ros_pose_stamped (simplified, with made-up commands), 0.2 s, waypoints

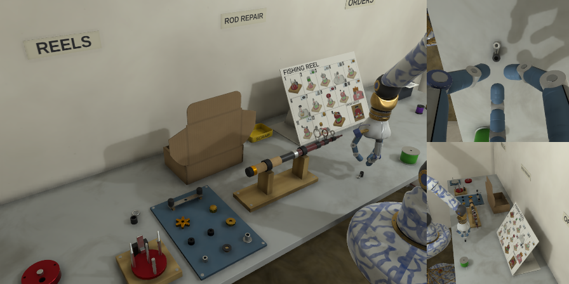R 294 -170 64, 1 8 -100, 71 -70 -5, 19, tips 0 -19 145, 15 8 144, -15 8 144. Base. Camera -3 871 703, 59 -63 -51, -73 -68 -1
pose: {position: {x: 0.2936, y: -0.1702, z: 0.0639}, orientation: {x: -0.923, y: -0.383, z: -0.021, w: 0.033}}
gripper: {position: 0.0195}
thumb: {thumb_x: 0.0000, thumb_y: -0.0193, thumb_z: 0.1451}
index: {index_x: 0.0152, index_y: 0.0081, index_z: 0.1442}
middle: {middle_x: -0.0147, middle_y: 0.0079, middle_z: 0.1440}
base: {forward: 0.0000, left: 0.0000, turn_left: 0.000}

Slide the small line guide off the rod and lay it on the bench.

pose: {position: {x: 0.3092, y: -0.1761, z: 0.0983}, orientation: {x: -0.892, y: -0.371, z: -0.157, w: 0.205}}
gripper: {position: 0.0264}
thumb: {thumb_x: 0.0000, thumb_y: -0.0217, thumb_z: 0.1462}
index: {index_x: 0.0182, index_y: 0.0102, index_z: 0.1459}
middle: {middle_x: -0.0179, middle_y: 0.0103, middle_z: 0.1457}
